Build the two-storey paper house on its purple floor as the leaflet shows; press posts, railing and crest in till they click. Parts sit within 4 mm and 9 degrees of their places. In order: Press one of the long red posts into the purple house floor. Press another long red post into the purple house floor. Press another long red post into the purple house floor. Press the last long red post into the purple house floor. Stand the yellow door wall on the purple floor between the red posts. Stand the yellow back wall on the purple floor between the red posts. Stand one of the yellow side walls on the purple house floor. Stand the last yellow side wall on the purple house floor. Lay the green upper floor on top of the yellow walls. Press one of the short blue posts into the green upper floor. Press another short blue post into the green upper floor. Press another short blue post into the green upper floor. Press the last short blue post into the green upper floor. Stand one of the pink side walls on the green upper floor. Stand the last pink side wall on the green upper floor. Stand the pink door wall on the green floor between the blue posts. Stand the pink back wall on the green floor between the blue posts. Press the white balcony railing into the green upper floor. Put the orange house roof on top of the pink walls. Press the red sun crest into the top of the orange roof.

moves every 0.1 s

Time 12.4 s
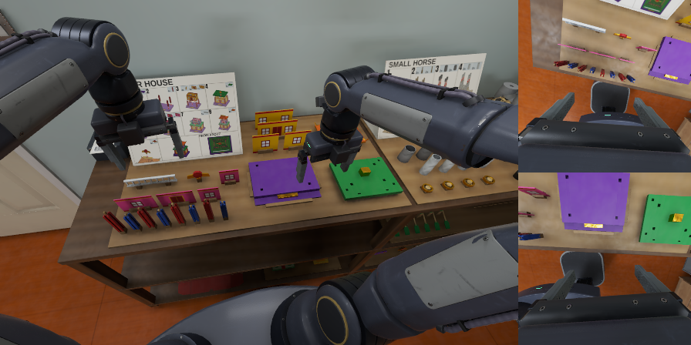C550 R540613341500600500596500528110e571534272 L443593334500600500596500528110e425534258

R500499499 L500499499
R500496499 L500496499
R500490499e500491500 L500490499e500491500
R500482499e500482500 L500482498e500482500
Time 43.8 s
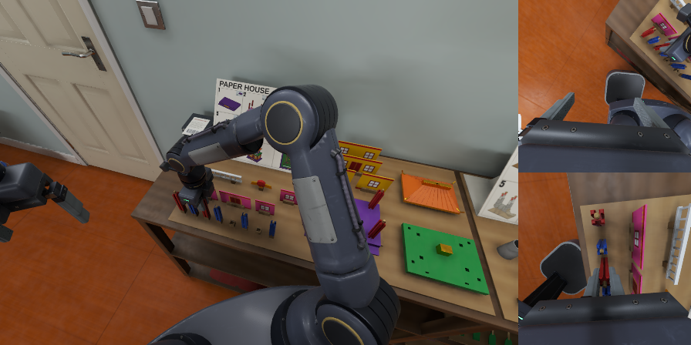C550 R457658345500600500529500596016e516554320 L409593295500600500596500529110e419536217

hold
R501499499
R501497499
R501490499
R500480499
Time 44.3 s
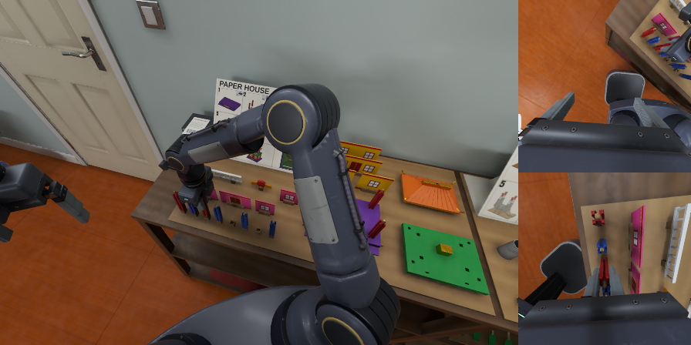C550 R457656345500600500529500596015e516553319 L409593295500600500596500529110e419536217

R500467499
R501456499
R504448500
R510447499
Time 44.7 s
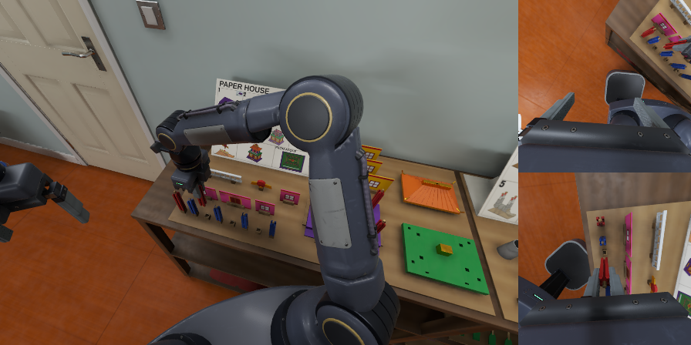C550 R458637345500600500529500596015e522547315 L409593295500600500596500529110e419536217

R526461497
R544476496
R555489496
R558497496
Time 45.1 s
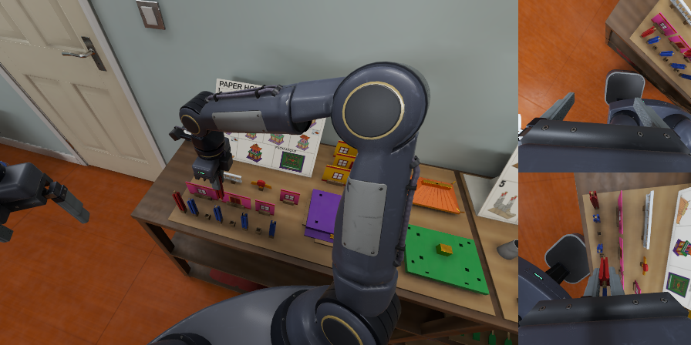C550 R473628344499600500529500596015e537540308 L409593295500600500596500529110e419536218

R557503496
R556506496
R556508496
R557510495
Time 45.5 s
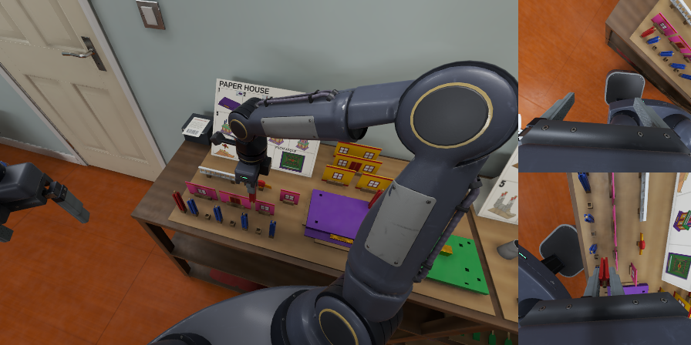C550 R496630342500600500529500596015e552536300 L409593295500600500596500529110e419536218

R556511495
R555513496
R555515496
R555516495
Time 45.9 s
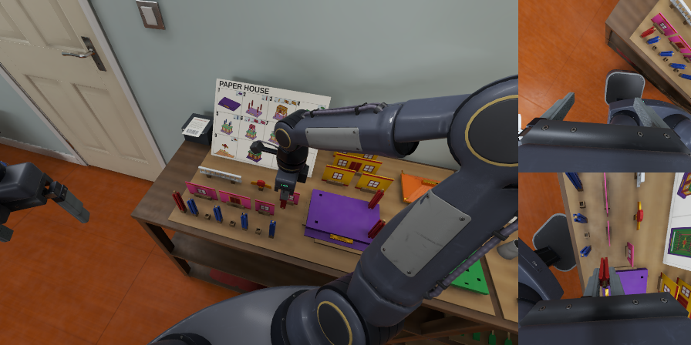C550 R522637340500600500529500596015e562535291 L409593295500600500596500529110e418536218

R554517495
R552519496
R546520496
R539520496
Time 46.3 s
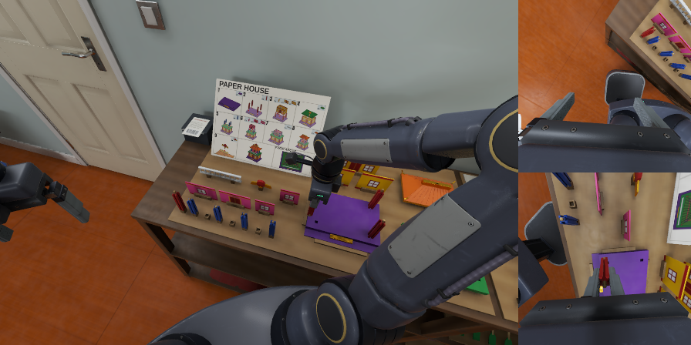C550 R540644339499600500529500596015e567535286 L409593295500600500596500529110e418536218

R526517497
R515514499
R506508499
hold
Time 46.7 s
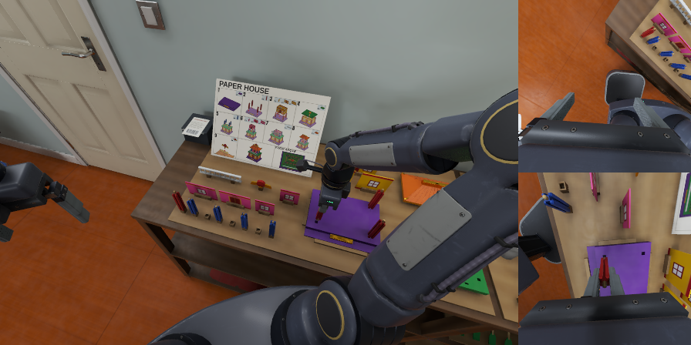C550 R548650339500600500529500596015e568535288 L409593295500600500596500529110e418536218

hold
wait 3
R499499500
hold
hold
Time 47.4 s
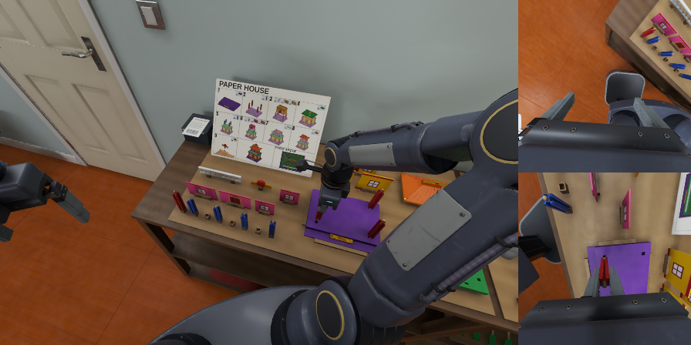C550 R548650339500600500529500596015e568535288 L409593295500600500596500529110e418536218

hold
R500500499
R500502498
R501504498
R501505499
R500505500
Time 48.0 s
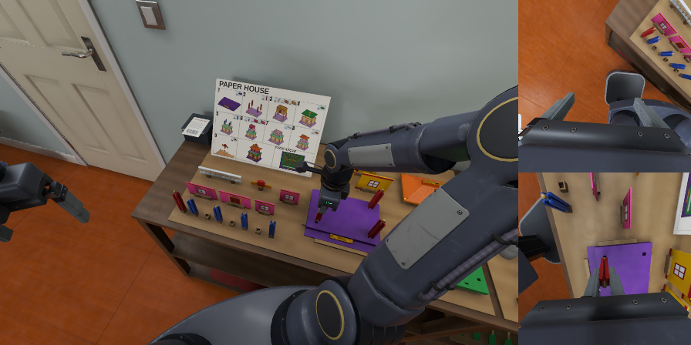C550 R548651338500600500529500596015e567536289 L409593295500600500596500529110e418536218

R500505499
R501505499
R501505499
R500505499
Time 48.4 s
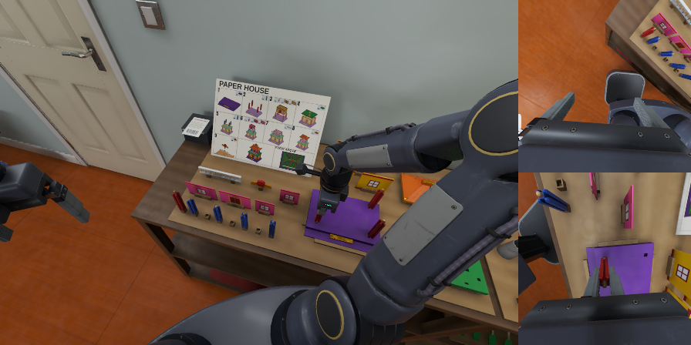C550 R548654339500600500529500596015e567536291 L409593295500600500596500529110e418536218

R500505499
R500505499
R500505500
R500505499
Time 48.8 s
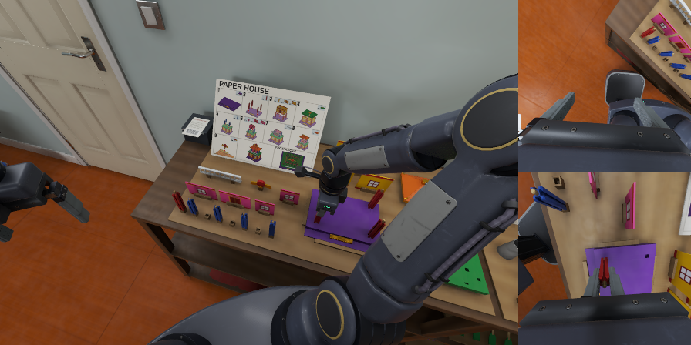C550 R548656339500600500529500596015e567537293 L409593295500600500596500529110e418536218

R501506499
R501506499
R500507499
R500509499
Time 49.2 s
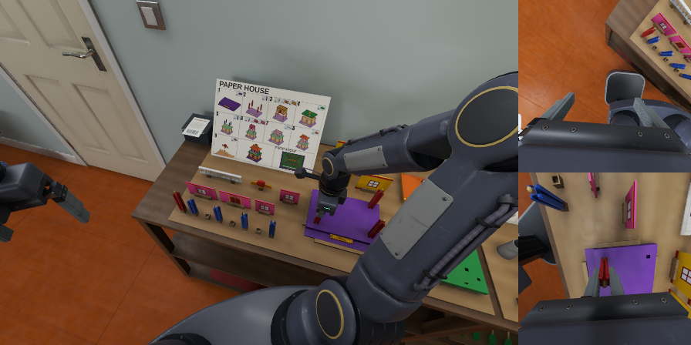C550 R548658339500600500529500596015e566537295 L409593295500600500596500529110e419536218

R501500500
hold
hold
R500500499
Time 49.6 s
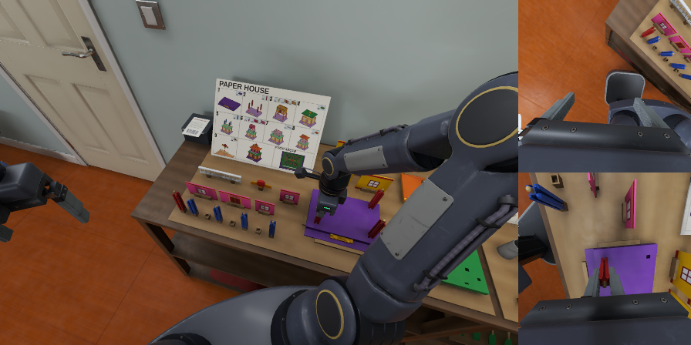C550 R548658339500600500529500596015e567537294 L409593295500600500596500529110e418536218

hold
hold
R500500499500500500521
hold
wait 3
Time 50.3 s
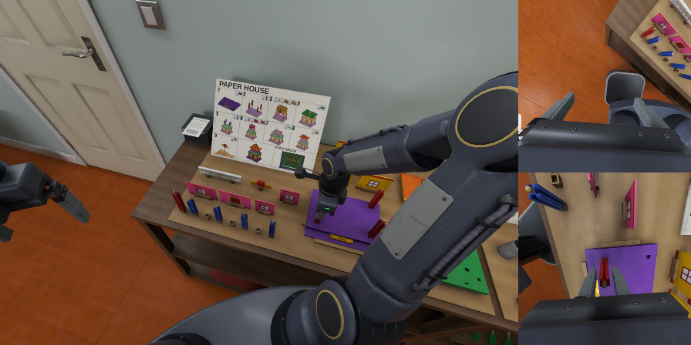C550 R548658339500600500529500596035e566537294 L409593295500600500596500529110e418536218

hold
hold
R500493499
R500484499
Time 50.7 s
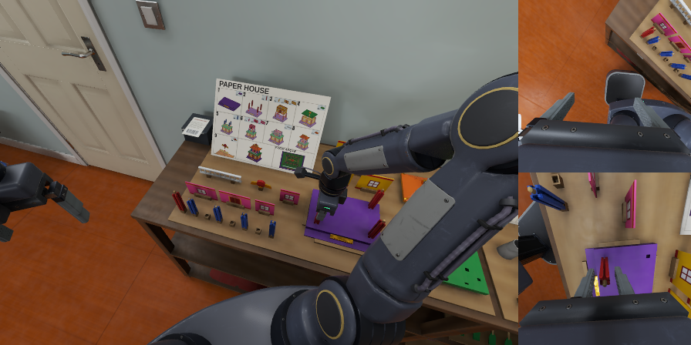C550 R548656338500600500529500596036e567537294 L409593295500600500596500529110e418536218

R500470500
R500460500
R487459501
R469466502
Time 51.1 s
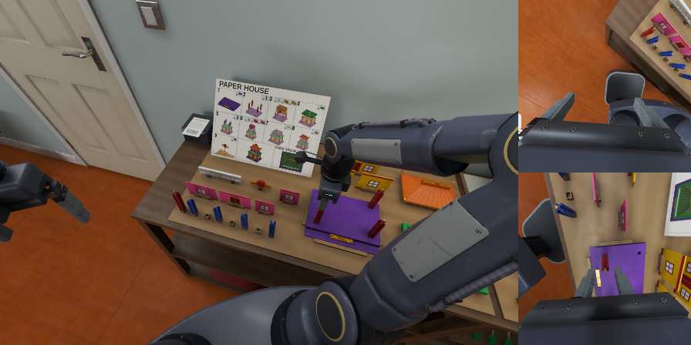C550 R544641339500600500529500596036e568534283 L409593295500600500596500529110e418536218

R455478504
R449487506
R445492506
R445495505
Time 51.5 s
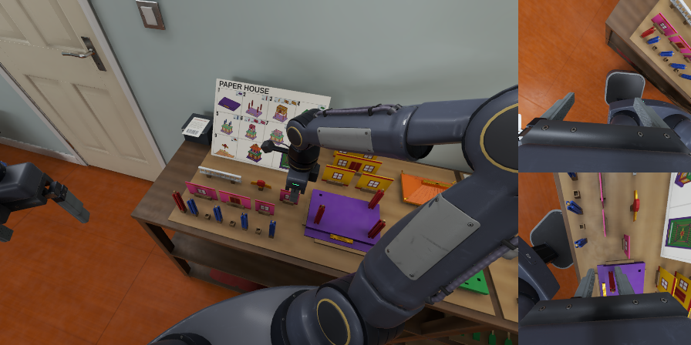C550 R523635342500600500529500596036e565535288 L409593295500600500596500529110e418536218

R444496505
R445497506
R446498506
R444500505
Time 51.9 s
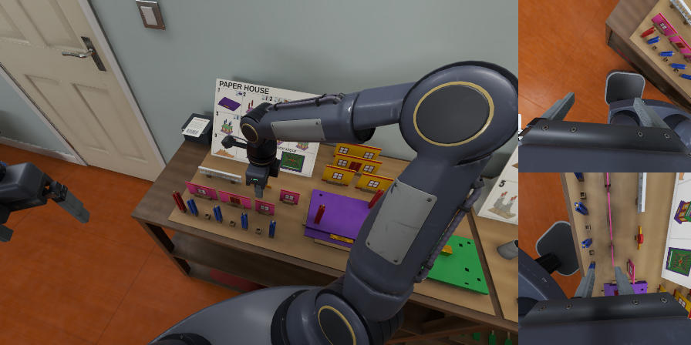C550 R500635344501600500529500596036e554537300 L409593295500600500596500529110e419536218

R445500505
R444501505
R445501506
R446502505
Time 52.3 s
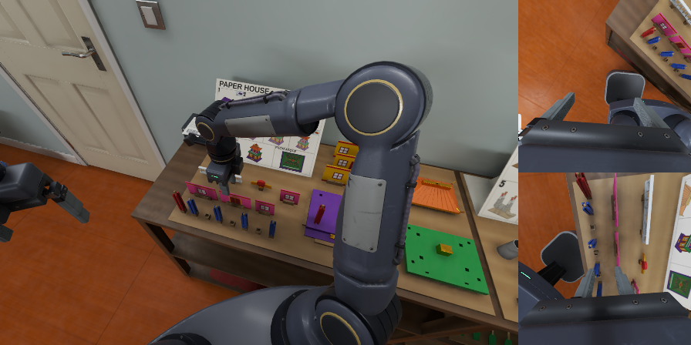C550 R476635347501600500529500596036e539541310 L409593295500600500596500529110e419536218

R446503505
R447504506
R446506506
R446507506
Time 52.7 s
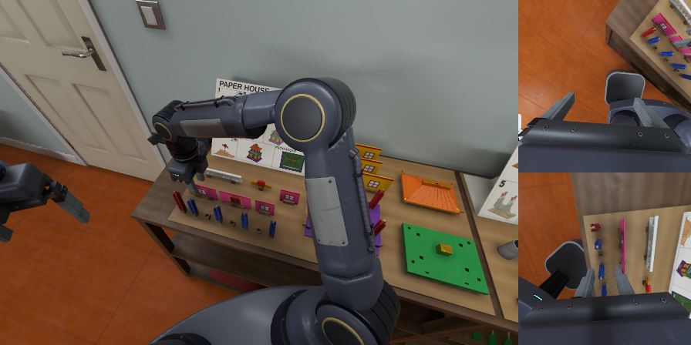C550 R453637349501600499529500596036e521549316 L409593295500600500596500529110e419536217

R451509505
R457510504
R470511503
R481511502
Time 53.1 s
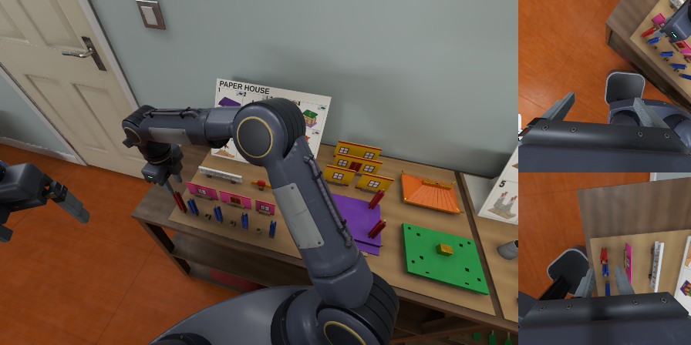C550 R437642351501600500529500596036e505559319 L409593295500600500596500529110e419536217

R492508501
hold
hold
hold
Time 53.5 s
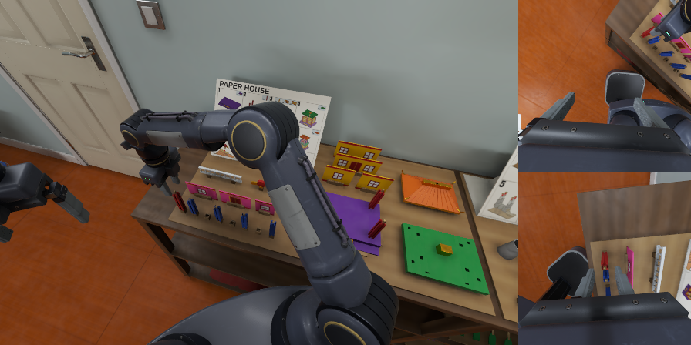C550 R436644351500600500529500596036e503561319 L409593295500600500596500529110e419536217

hold
hold
hold
R502499500
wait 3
R502507499
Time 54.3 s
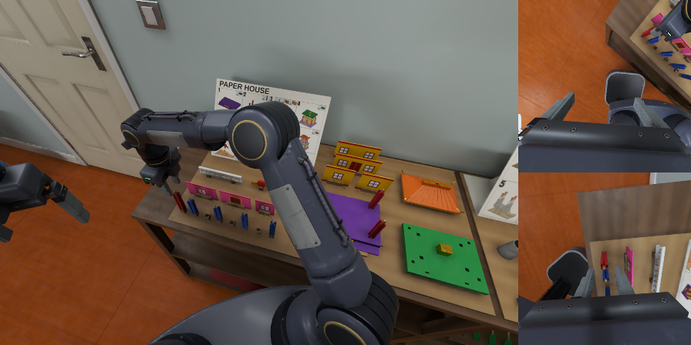C550 R436644352500600500529500596036e503561319 L409593295500600500596500529110e419536217

R502517499
R502526499
R501528499
R501525499
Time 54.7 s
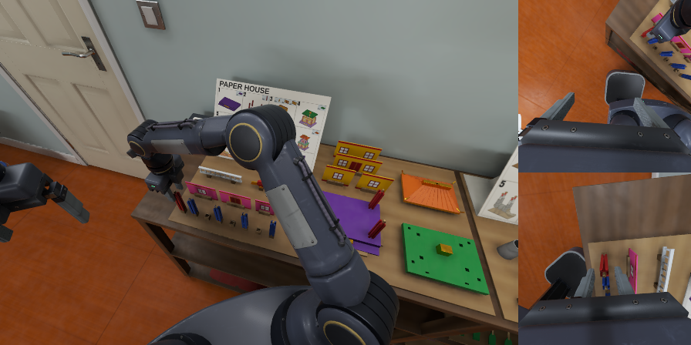C550 R436651351500600500529500596036e502564321 L409593295500600500596500529110e419536217

R501518499
R501509499
hold
hold
hold
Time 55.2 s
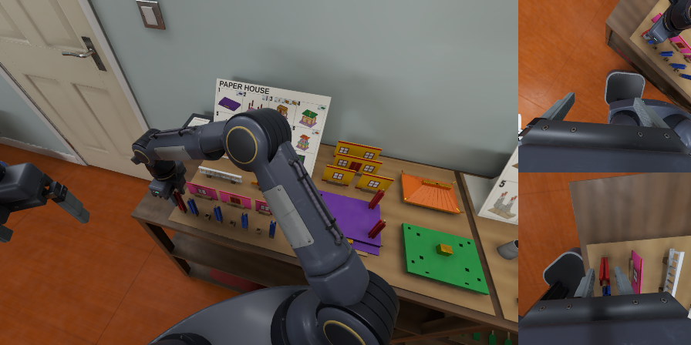C550 R436658351500600500529500596036e500566322 L409593295500600500596500529110e419536217

R501499499500500500464
hold
hold
hold
hold
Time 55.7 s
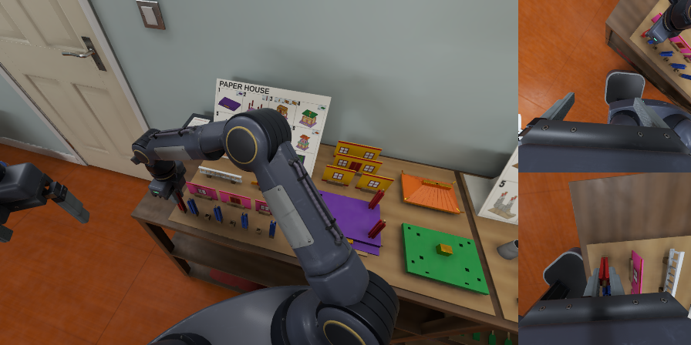C550 R436658351500600500529500596016e500566322 L409593295500600500596500529110e419536217

hold
R501494500
R501486500
R501474500
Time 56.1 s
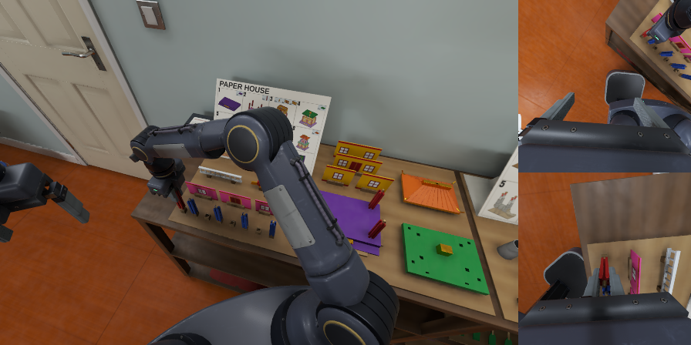C550 R436654351500600500529500596015e501565321 L409593295500600500596500529110e419536217

R501462499
R503452499
R505448499
R517453501
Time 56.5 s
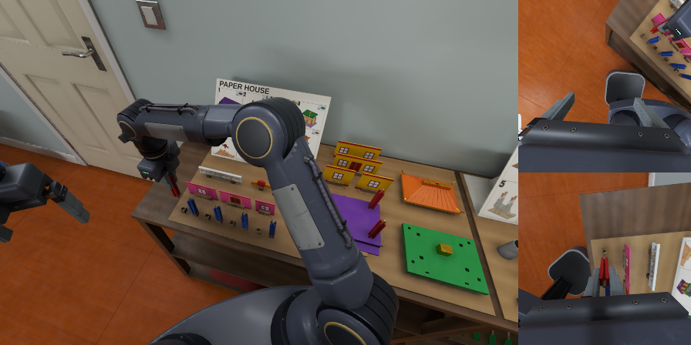C550 R437635351500600500529500596015e505558318 L409593295500600500596500529110e419536217

R534465503
R549478506
R555487506
R556493506
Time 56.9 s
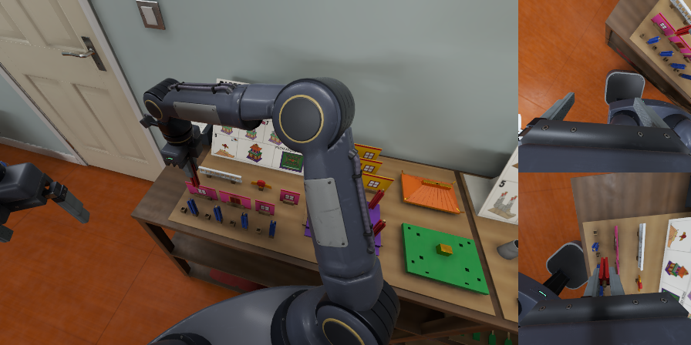C550 R457627354500600500529500596015e520549316 L409593295500600500596500528110e419536217

R556496505
R556499505
R556500505
R555502506
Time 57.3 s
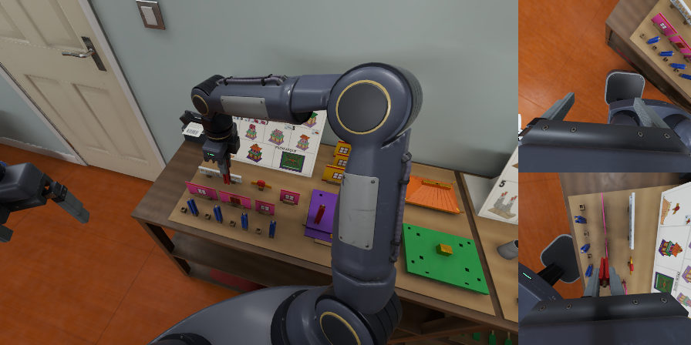C550 R480626356500600500529500596015e537542312 L409593295500600500596500529110e419536217

R555503506
R556504506
R557505505
R556506505
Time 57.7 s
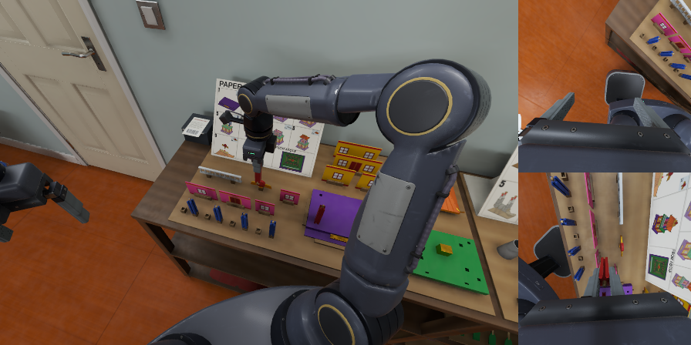C550 R503629359500600500529500596015e550539306 L409593295500600500596500529110e419536218

R554507505
R554509506
R555510506
R554511505
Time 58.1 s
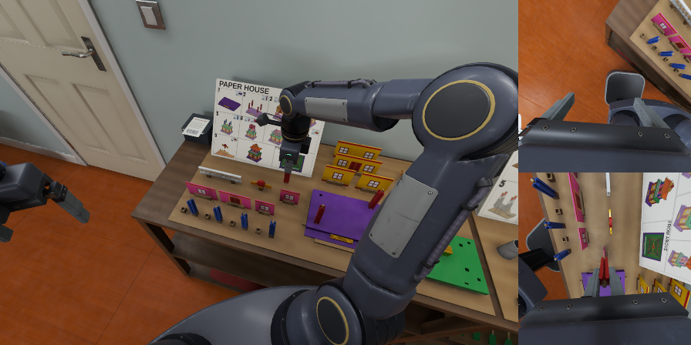C550 R526633361500600500529500596015e560538302 L409593295500600500596500529110e418536218

R553513505
R552516505
R553519505
R546521504
